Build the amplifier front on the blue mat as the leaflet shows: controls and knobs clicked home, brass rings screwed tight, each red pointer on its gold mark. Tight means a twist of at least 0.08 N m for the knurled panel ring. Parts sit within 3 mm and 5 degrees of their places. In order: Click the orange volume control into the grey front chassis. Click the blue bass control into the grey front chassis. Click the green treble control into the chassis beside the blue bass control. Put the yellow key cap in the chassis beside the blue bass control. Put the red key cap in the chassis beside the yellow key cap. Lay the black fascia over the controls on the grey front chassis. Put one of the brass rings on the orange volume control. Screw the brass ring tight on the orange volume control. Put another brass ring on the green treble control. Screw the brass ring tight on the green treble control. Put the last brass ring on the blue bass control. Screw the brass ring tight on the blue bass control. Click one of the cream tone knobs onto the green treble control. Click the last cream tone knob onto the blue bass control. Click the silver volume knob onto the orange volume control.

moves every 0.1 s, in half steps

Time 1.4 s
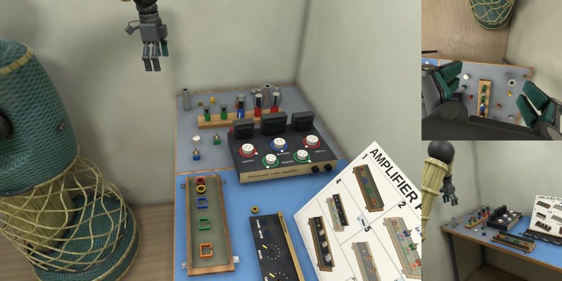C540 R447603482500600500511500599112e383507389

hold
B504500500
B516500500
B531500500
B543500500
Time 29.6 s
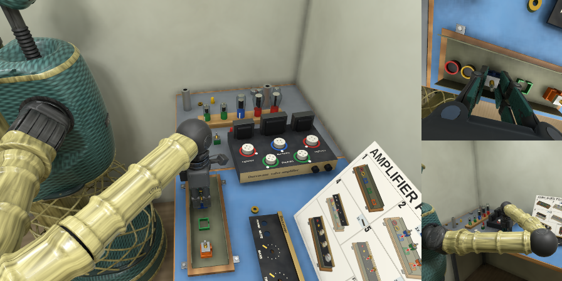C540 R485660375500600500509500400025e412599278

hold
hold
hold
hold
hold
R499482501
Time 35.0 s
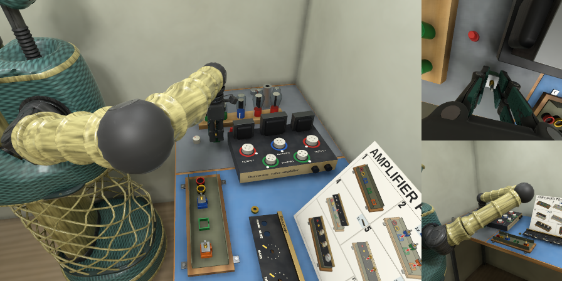C540 R497657444500600500512500401021e468567332

R489454407500530500500e432496415
R486460393499548501500e420502407
R486464387499564501500e413510406
R486472384499572501500e410516412
R486474382499578501500e406524413
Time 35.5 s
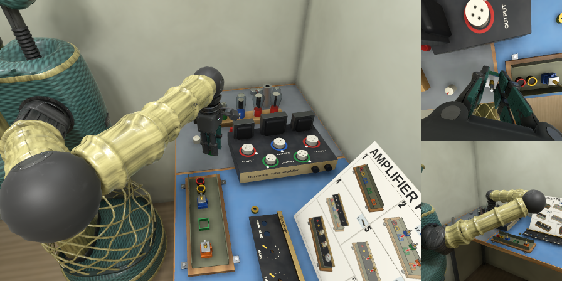C540 R493646412500600502458502409021e445569306

R486476382497582500500e406532419
R486476382496584502500e408538426
R486478384497580503500e409550430
R486484382499576501500e409562436
R486490384497570500500e414568443
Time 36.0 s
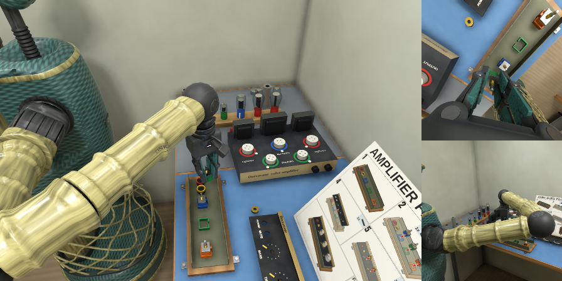C540 R489640379501600502407501462021e419583285

R488502394497558500500e425574454
R488514408496544502500
R491528428497528503500
R494538445497514500500
R496546466497506500500
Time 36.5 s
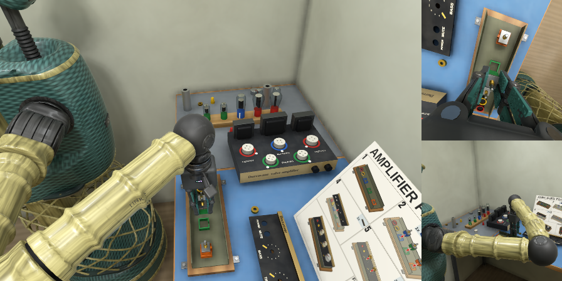C540 R487646360500600501400501490021e402602275

R497546483
R498536493
R499522499
R500510503
R500504503
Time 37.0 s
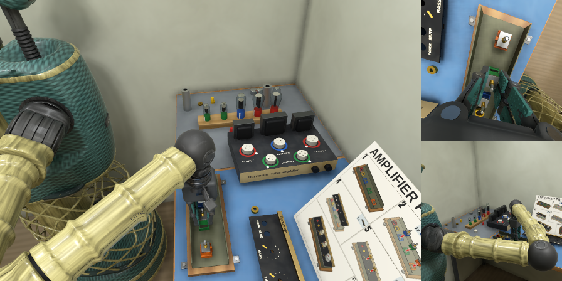C540 R487655357500600500400500491021e400606274

hold
hold
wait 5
R499506501
R499510501
R500512500
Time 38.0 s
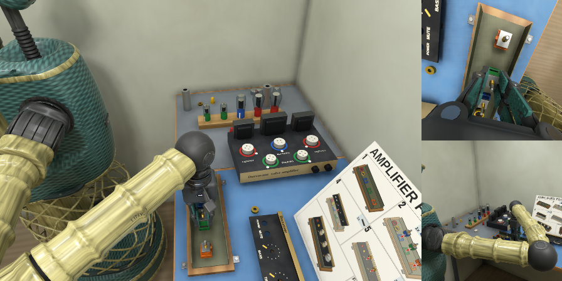C540 R487656357500600500400500491021e400606274

R500512500
R499512501
R500510503
R500508503
hold
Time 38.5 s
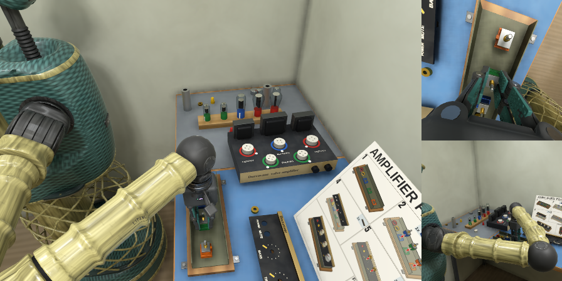C540 R487659357500600500400500491021e400607274

hold
R500498500
R500498500
hold
R499500501
R499504501
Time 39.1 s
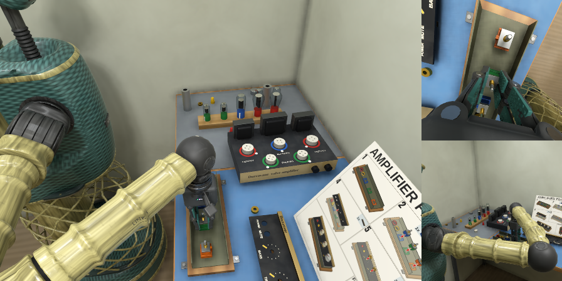C540 R487659357500600500400500491021e400607274

R500508503
R501510501
R500514500
R500518500
R500522500
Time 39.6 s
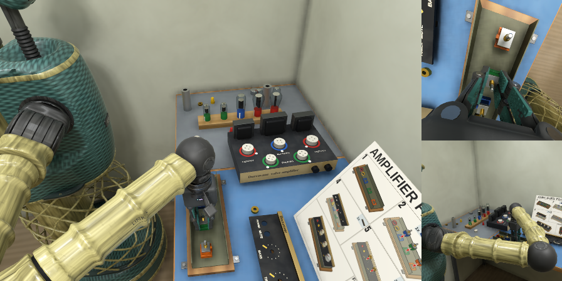C540 R487660357501600500400501491021e400607274

R500526500
R500528500
R500530500
R500532500
R500534500
R500536500
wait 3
R500528500
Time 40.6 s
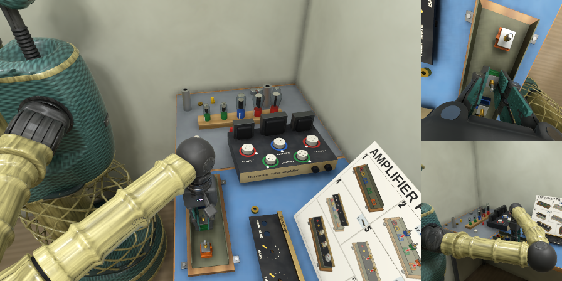C540 R487660357501600500400501491021e400607274

R500520500
R500512500
R500504500
R500500500
R501496501
hold
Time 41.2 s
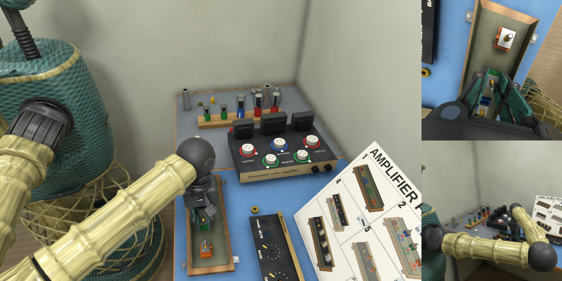C540 R487660357500600500400500491021e400607274

hold
R500496500500500500510
R500496500500500500509
hold
R500500503
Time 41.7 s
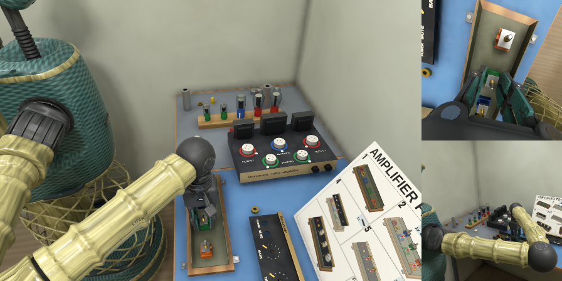C540 R487659357501600500400501491031e400607274

hold
hold
hold
R499478501
R499456501
R500440506
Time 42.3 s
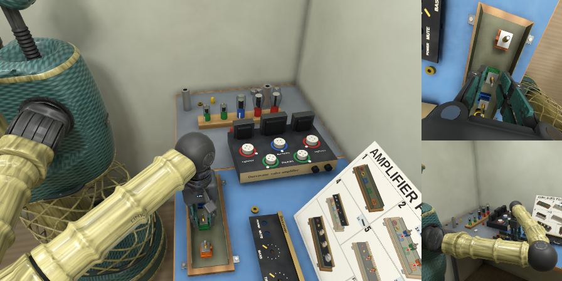C540 R487656357501600500400501491031e400606274

R502430510
R503424523
R504422537
R504434556e540438522
R505448576
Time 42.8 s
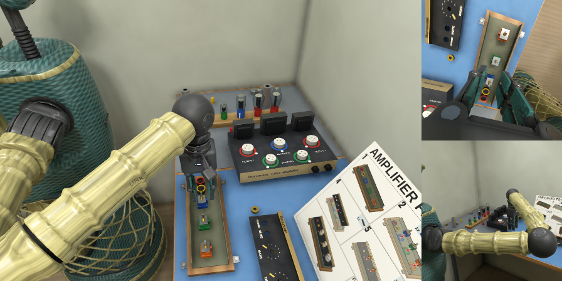C540 R487635365501600500400501491031e406593277

R507462597501498501500
R507470617
R506480627500498500500e578406566
R504486629e580416573
R504492629503498500500e578420583
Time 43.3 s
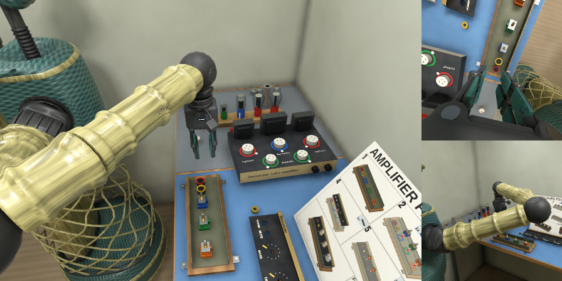C540 R489627396500600499401500490031e426568294

R506494627503498500500e576426589
R506494630501498499500e576434594
R504494631501498499500e574440599
R506494630503498500500e570446603
R504494629503496500500e566454607
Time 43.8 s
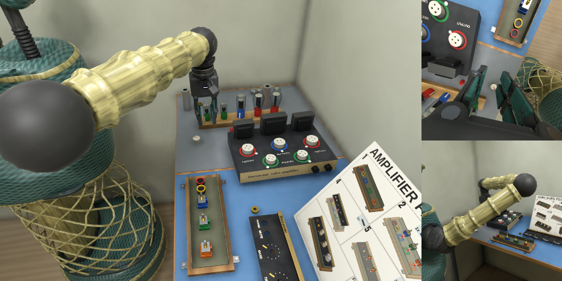C540 R490626432500600499401500488031e447549321

R507496629e561460610
R507496629503498500500e556466612
R507494629e551470615
R506494630501498499500e547476616
R506494630501498499500e542482618
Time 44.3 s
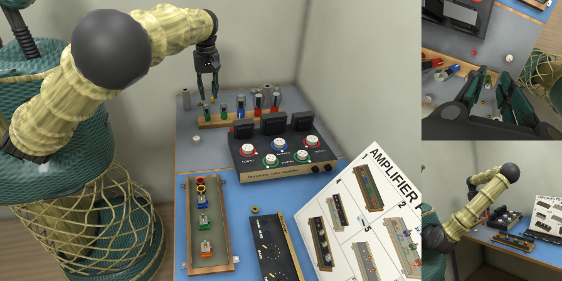C540 R492624467500600499401500486031e462539354

R506494627503498500500e535488617
R506500627503498500500e534494618
R507508626501498499500e531500618
R507524620501498499500e528508615
R505540610501498499500e528520607
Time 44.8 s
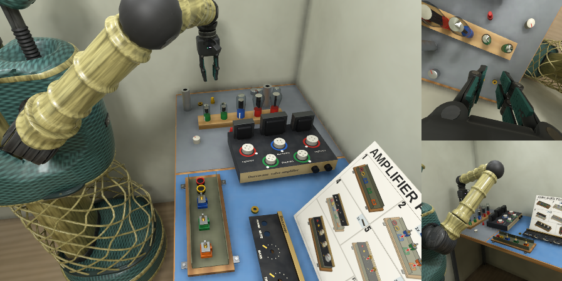C540 R493626501500600499401500484031e471538387

R505562590501498499500
R506580572
R504590548e527540556
R503590528e526542536
R505580513
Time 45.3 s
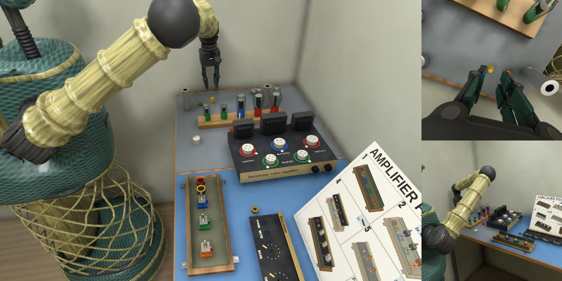C540 R493644519500600499402500483031e479548407

R502564504
R500544500
R501526499
R501512499
hold
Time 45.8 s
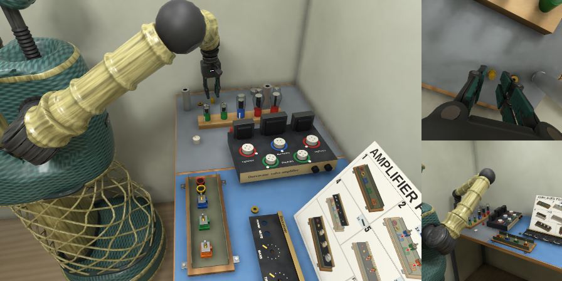C540 R494658520500600500402500483031e481551411

R500500500
hold
hold
hold
R500514500e507512498
R500528500
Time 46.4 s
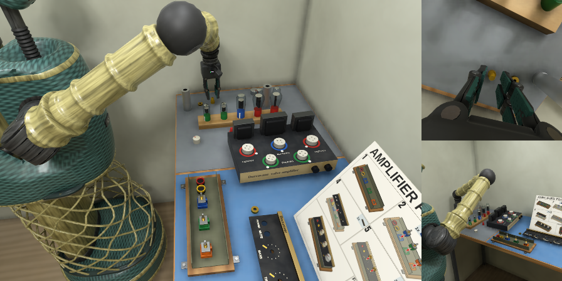C540 R494660520500600500401500483031e481552410

R501530499
R500520500
R497510500
hold
R500502500
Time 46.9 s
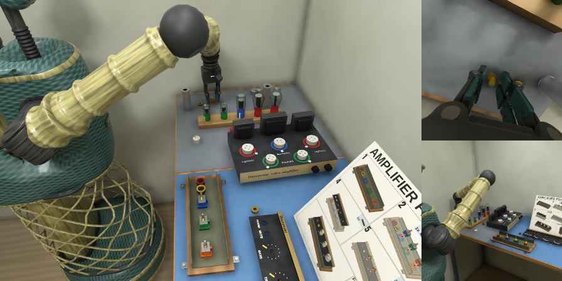C540 R494664519500600500401500483031e482554411

R500500500500498500470
hold
hold
hold
hold
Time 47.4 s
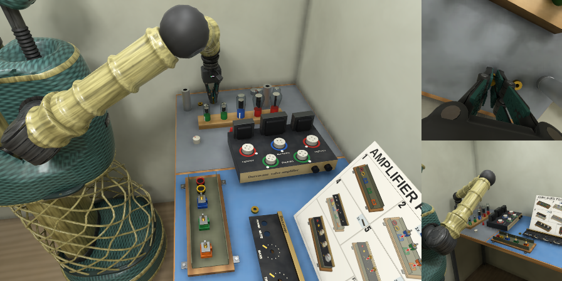C540 R494664519500600500402500482008e482554411

hold
R500480500
R500456500
R499428499e485472481
R498408496500502500500e481466474
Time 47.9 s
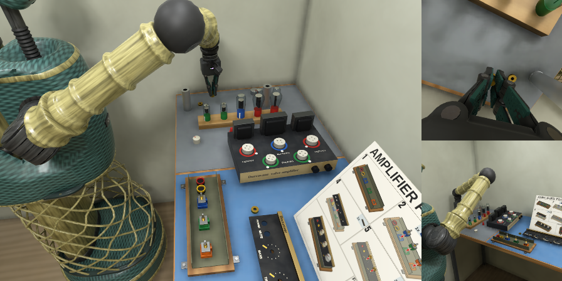C540 R494652519500600500402501482008e480550409

R500392486e477458464
R498388473e472454454
R498398453500502500500e472458440
R494418436
R494436417499502501500
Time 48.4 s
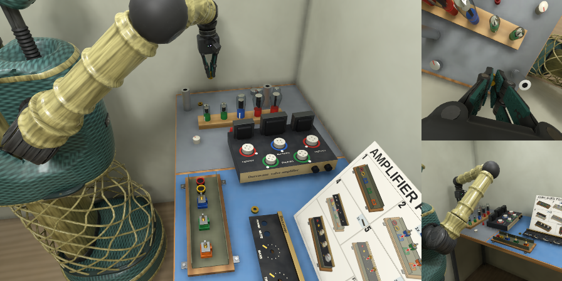C540 R493625507501600501401501484007e473539394

R493454400499502501500e474480400
R492474387499502501500e475494387
R490490377499502501500e470500383
R490502374499502501500e469508382
R491506376499502501500e465512383
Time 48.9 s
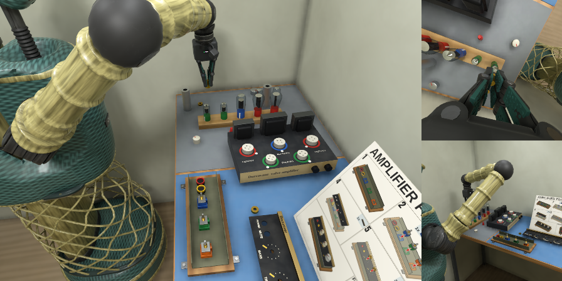C540 R491620478501600501401501485007e464537363

R490510374499504501500e461518385
R490510374e456524384
R490508374497502500500e452530388
R490508374497502500500e446536388
R490508377e444540391
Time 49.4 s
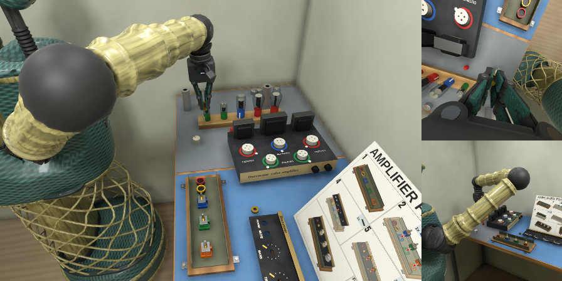C540 R488622440501600501401501488007e451544331

R490510377499502501500e440546392
R490510377499504501500e434552398
R491514376e431560401
R490524377497502500500e431570404
R490536383e434578412
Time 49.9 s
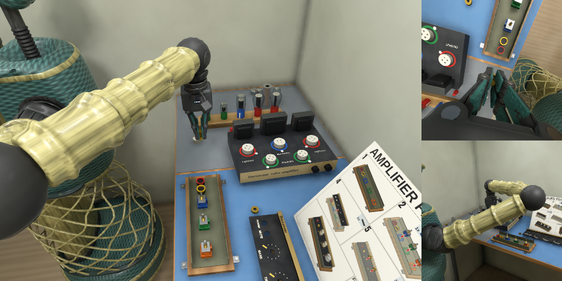C540 R485626407501600501400501490007e432560301

R490552394497502500500e440580426
R492568410e451578442
R494578436e468568458
R496582460e484554473
R498574479
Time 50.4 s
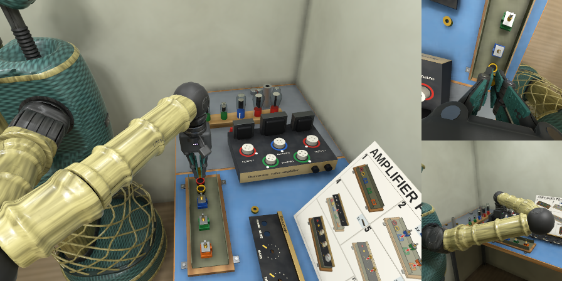C540 R484646388500600501400500491007e420580286

R498560493
R499540499
R500522500
R500510500
R500504500
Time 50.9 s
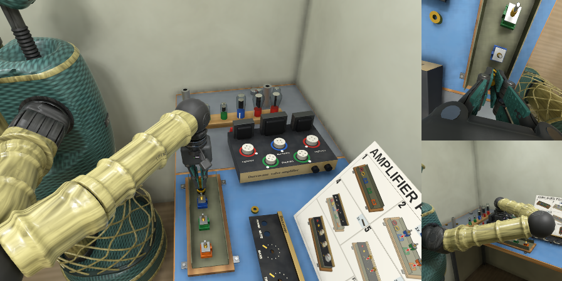C540 R484654387500600500400500491007e421583285

R499502501
hold
hold
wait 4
R500508500
R501518499
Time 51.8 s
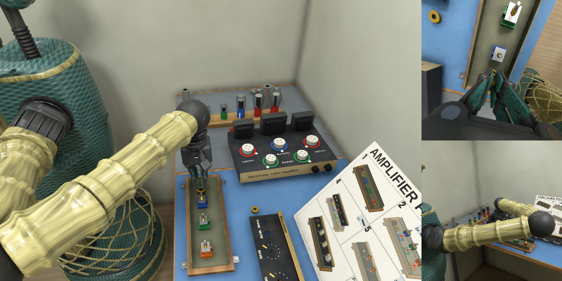C540 R484655387500600500400500491007e421584285

R500520500
R499514501
R500508503
hold
hold
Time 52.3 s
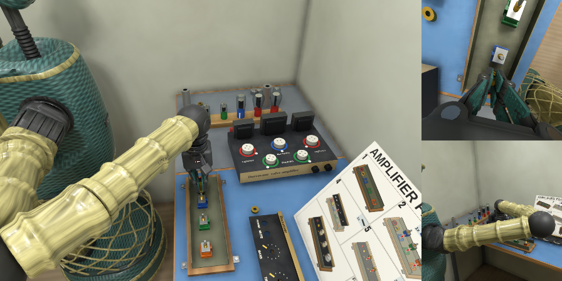C540 R484658387500600500400500491007e422584285

hold
R500500500500500500510
hold
hold
hold
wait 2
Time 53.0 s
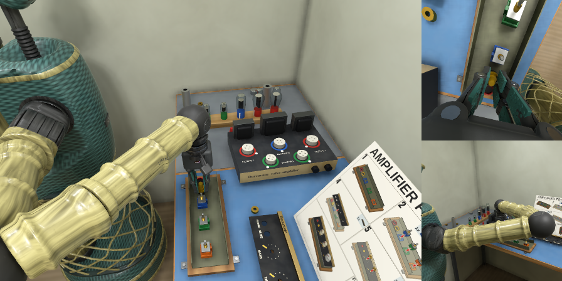C540 R484658387500600500400500491018e421584285

R500480503
R502460507500500500514
R506444525e515472517
R512436545500504500500
R519438570499524501500
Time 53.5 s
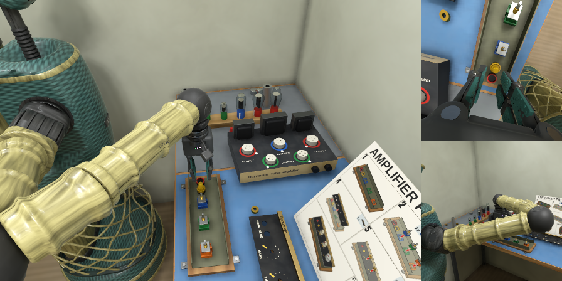C540 R486647392500600500400500492032e424578289

R525438593500546500500
R529446608500566500500e570406589
R530454614500582500500e570408603
R531464612500590500500e560412608
R532468614501594499500e551416612
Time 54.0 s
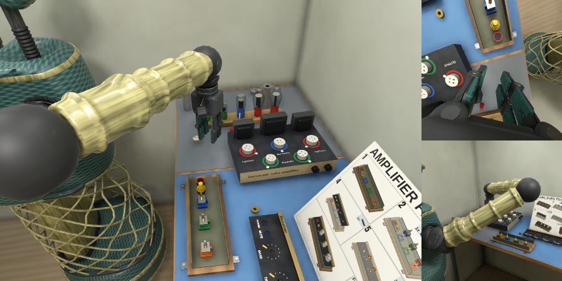C540 R492634417500600499412500547032e442552315

R531470615501594499500e545420618
R532476614501590499500e540426621
R536486607503576500500e535440617
R536496595503562500500e532458605
R534510577501546499500e532478586
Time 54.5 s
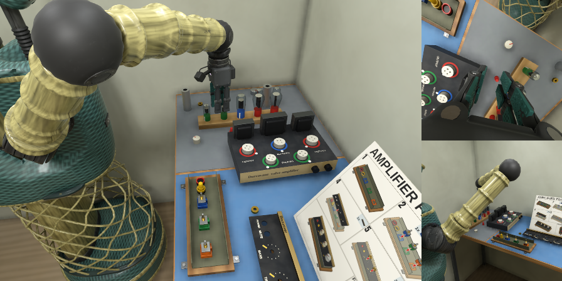C540 R503628451500600499478501598032e453533348

R532526559501528499500
R533548537501514499500
R533570523e542526534
R529584513e543536524
R520586505e537534522
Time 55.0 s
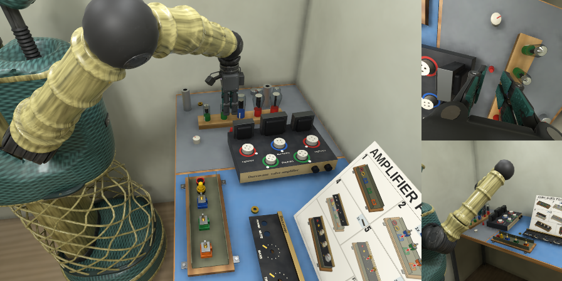C540 R510640461500600499492501600032e464537362

R509576503e529528516
R500560500e521522509
R500542497
R500526497
R500512500
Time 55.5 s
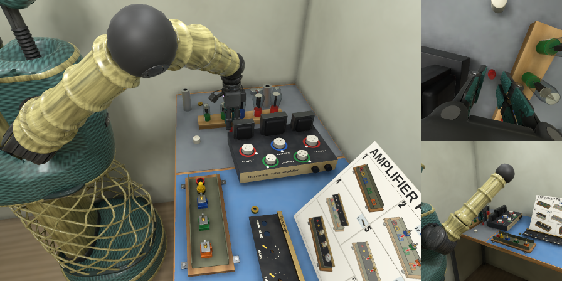C540 R512657461500600500491500600032e469542365

hold
R500500500
hold
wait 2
R500512500
R500526500
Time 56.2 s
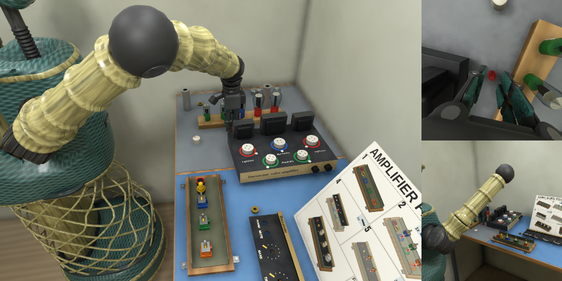C540 R512659461500600500491500600032e470543365

R500528500
R500520500
R499510501
R499504501
hold
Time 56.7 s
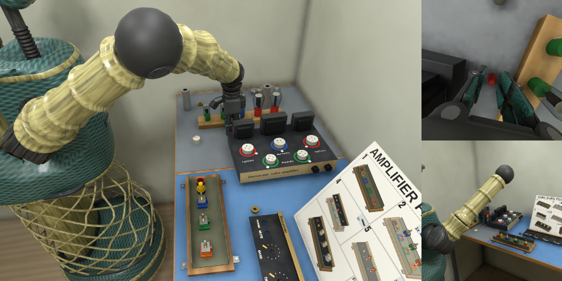C540 R512664461500600500491500600032e471544367

R500500500500500500469
hold
hold
hold
hold
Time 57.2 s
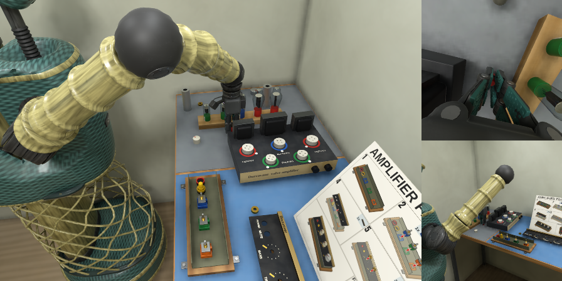C540 R512664461500600500491500600008e471544367

hold
R497480500e494498489
R491458497e484488482
R477446489e474476475
R459446483e464470468
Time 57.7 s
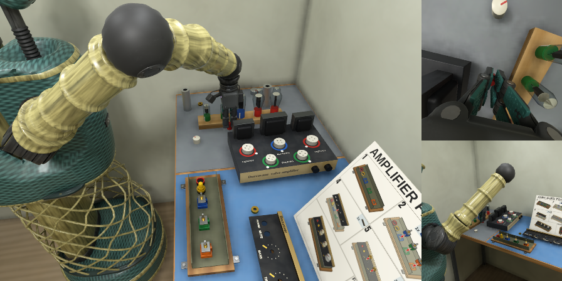C540 R509655460501600500491500600008e468541363

R443456476e459470461
R434464470e457472459
R431468465e455474454
R430472455e451480445
R435476432e445488425
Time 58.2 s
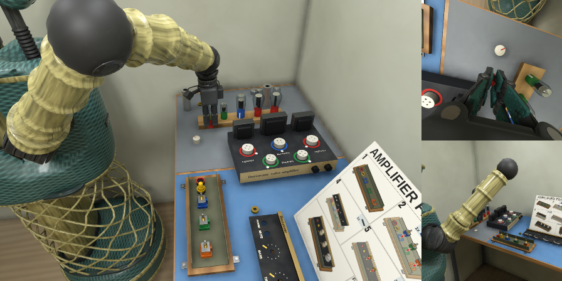C540 R491646449501600500491500600008e455534350

R446482409e438502405
R462490389e434518390
R474500376e431534381
R487508374e432546386
R497514376e432554394
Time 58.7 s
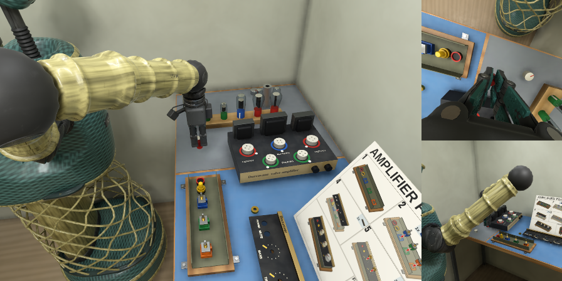C540 R483645417501600501491499600008e436540320

R500520387e438556408
R501524404e450554425
R503528425e463546446
R502530446e477536464
R501526470
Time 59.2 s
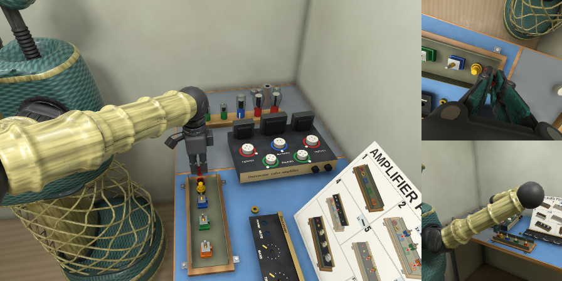C540 R483652396500600500491500600008e423554300

R500520489
R501512499
R500506500
hold
hold
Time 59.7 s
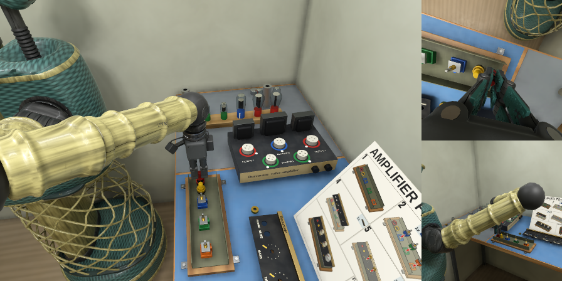C540 R483654395500600500491500600008e423556299

hold
hold
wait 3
R500510500
R500516500
R500516500
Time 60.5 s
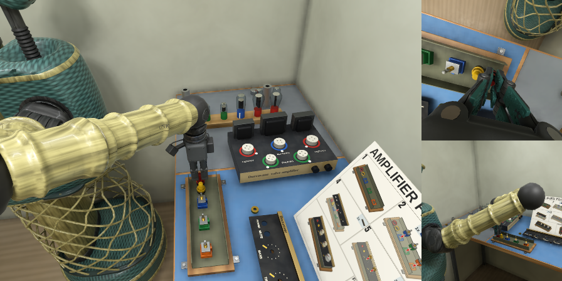C540 R483656395500600500491500600008e424556299

R500514500
R499508501
hold
hold
R501500501500500500510
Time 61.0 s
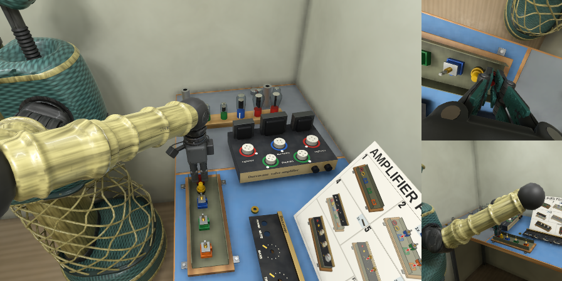C540 R483658395500600500491500600008e425556300

hold
hold
hold
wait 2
R499480501
R500460500500500500513e484496493
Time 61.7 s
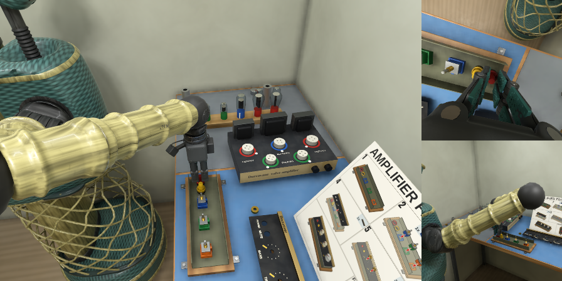C540 R483655395500600500491500600018e424556300

R506444494e477498489
R514440483e474498489
R529454467499492501500e477508481
R544474451499482501500
R561494431500466500500
